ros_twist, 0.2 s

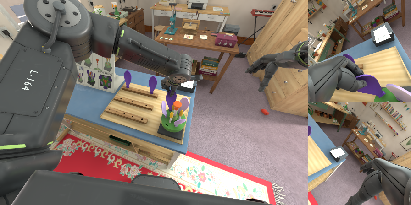R 476 -310 331, 0 0 -100, 100 0 0, 81, tips 13 -10 103, 18 89 104, 3 90 105, -11 90 102, -24 88 86. L 504 -29 190, -15 -4 -99, -94 -31 16, 1, tips 13 -31 105, 20 -44 105, 5 -44 105, -8 -35 48, -18 -34 43. Base. Head 7 52. Camera 128 7 589, 61 8 -79, 12 -99 0

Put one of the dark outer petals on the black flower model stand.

right_twist: {linear: {x: 0.000, y: 0.000, z: 0.000}, angular: {x: 0.00, y: 0.00, z: 0.00}}
right_gripper: {position: 0.081}
right_thumb: {thumb_x: 0.000, thumb_y: 0.000, thumb_z: 0.000}
right_index: {index_x: 0.000, index_y: 0.000, index_z: 0.000}
right_middle: {middle_x: 0.000, middle_y: 0.000, middle_z: 0.000}
right_ring: {ring_x: 0.000, ring_y: 0.000, ring_z: 0.000}
right_little: {little_x: 0.000, little_y: 0.000, little_z: 0.000}
left_twist: {linear: {x: 0.000, y: -0.001, z: 0.005}, angular: {x: 0.00, y: 0.00, z: 0.00}}
left_gripper: {position: 0.004}
left_thumb: {thumb_x: -0.001, thumb_y: 0.010, thumb_z: 0.000}
left_index: {index_x: -0.001, index_y: -0.009, index_z: 0.000}
left_middle: {middle_x: 0.001, middle_y: -0.008, middle_z: 0.001}
left_ring: {ring_x: 0.000, ring_y: 0.000, ring_z: 0.000}
left_little: {little_x: 0.000, little_y: 0.000, little_z: 0.000}
cmd_vel: {linear: {x: 0.000, y: 0.000}, angular: {z: 0.00}}
head: {pan: 0.00, tilt: 0.00}
